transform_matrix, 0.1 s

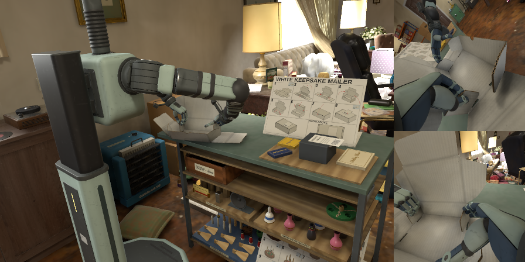R 553 -47 798, -24 79 -56, 97 19 -15, 81, tips 13 -23 96, 18 101 97, 4 102 98, -11 102 95. L 537 156 774, 7 3 -100, -28 96 1, 0, tips 13 -34 104, 17 -44 104, 4 -43 105, -11 -43 102. Base. Camera -503 -949 1283, 68 65 -35, 66 -74 -9
right matrix: 0.010 0.971 -0.238 0.553 0.581 0.188 0.792 -0.047 0.814 -0.146 -0.562 0.798; gripper: 0.081; thumb: 0.013 -0.023 0.096; index: 0.018 0.101 0.097; middle: 0.004 0.102 0.098; ring: -0.011 0.102 0.095
left matrix: -0.956 -0.284 0.068 0.537 -0.283 0.959 0.031 0.156 -0.074 0.010 -0.997 0.774; gripper: 0.000; thumb: 0.013 -0.034 0.104; index: 0.017 -0.044 0.104; middle: 0.004 -0.043 0.105; ring: -0.011 -0.043 0.102
base: 0.000 0.000 0.000

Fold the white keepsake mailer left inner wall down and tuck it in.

right matrix: -0.006 0.970 -0.243 0.553 0.645 0.189 0.741 -0.047 0.764 -0.152 -0.626 0.799; thumb: 0.013 -0.022 0.096; index: 0.018 0.101 0.096; middle: 0.003 0.101 0.098
left matrix: -0.956 -0.285 0.063 0.536 -0.284 0.958 0.031 0.156 -0.069 0.012 -0.998 0.771; thumb: 0.015 -0.058 0.092; index: 0.016 -0.029 0.097; middle: 0.004 -0.035 0.101; ring: -0.010 -0.041 0.101
